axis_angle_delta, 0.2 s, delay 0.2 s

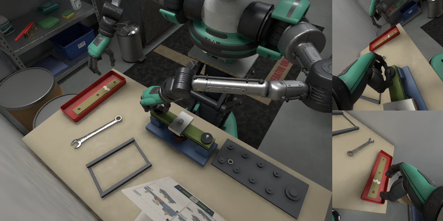R 402 -338 953, -1 1 -100, 98 -20 -1, 54, tips 15 12 125, 24 81 125, 7 81 125, -10 40 66, -22 39 60. L 446 -24 954, -1 1 -100, -13 99 1, 5, tips 17 -32 107, 18 -60 109, 7 -45 63, -10 -42 56, -22 -42 51. Base. Camera 772 282 1542, -46 -38 -80, -60 80 -3

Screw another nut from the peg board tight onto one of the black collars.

right position: 0.0 0.0 0.0; gripper: 5.4; thumb: 0.0 0.1 0.0; index: 0.0 0.0 0.0; middle: 0.0 0.0 0.0; ring: 0.0 0.0 -0.1; little: 0.0 0.0 0.0
left position: -0.2 -0.2 -0.1; rotation: -0.01 0.00 -1.00 49.2; gripper: 0.0; thumb: 0.3 -1.3 -0.7; index: 0.3 1.4 -0.8; middle: 0.0 0.0 0.1; ring: 0.0 0.0 0.0; little: 0.1 0.0 0.1
base: 0.0 0.0 0.0
